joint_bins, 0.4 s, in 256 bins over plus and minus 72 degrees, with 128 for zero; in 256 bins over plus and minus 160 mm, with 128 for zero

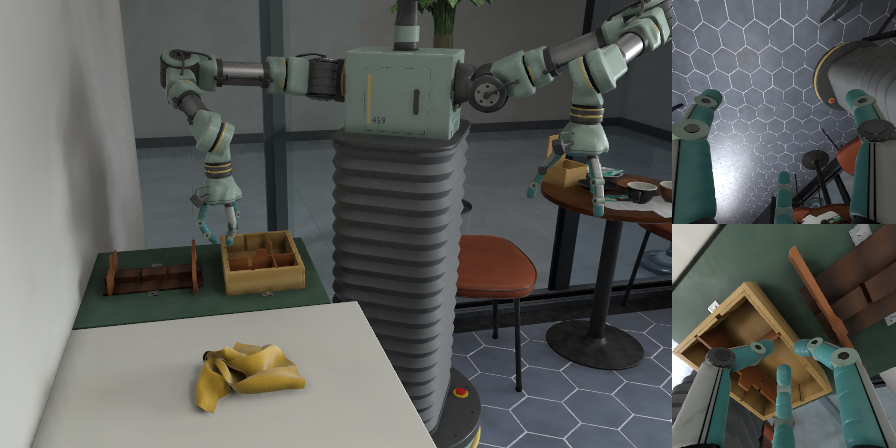R joints 104 59 -125 115 -114 75 -21, 424 -322 104, 1 3 -100, -58 -81 -4, 28, tips 0 -22 147, 19 11 146, -19 11 146. L joints -11 117 4 121 -94 83 -83, 346 428 262, 0 0 -100, 0 -100 0, 142, tips 0 82 147, 71 -41 147, -71 -41 147. Torso joints 401. Base. Camera 1609 361 641, -89 -30 -35, -33 95 0

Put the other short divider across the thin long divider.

125 131 130 107 136 131 73 50 128 128 128 128 128 128 128 128 128 127 128 128 128 128 128 128 255 128 128 128 128 128 128 128 128 128 130 128 128 128
